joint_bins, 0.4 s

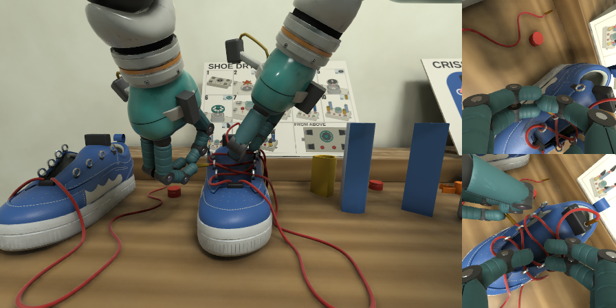R joints 108 61 -71 130 -121 68 -56, 492 -17 109, 50 38 -78, 83 -45 32, 12, tips 0 -15 129, 12 14 130, -12 14 131. L joints 142 54 -112 133 -123 65 86, 487 62 84, 60 -9 -80, 64 -54 54, 0, tips 0 6 129, 12 -5 130, -12 -5 130. Torso joints 377. Base. Head 0 10. Camera 187 0 157, 98 0 -17, 0 -100 0

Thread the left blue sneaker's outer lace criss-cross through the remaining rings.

128 128 128 128 128 128 128 25 128 128 128 128 128 128 128 128 128 127 135 126 131 126 127 124 0 128 128 128 128 128 128 128 128 128 128 128 128 128 128 128
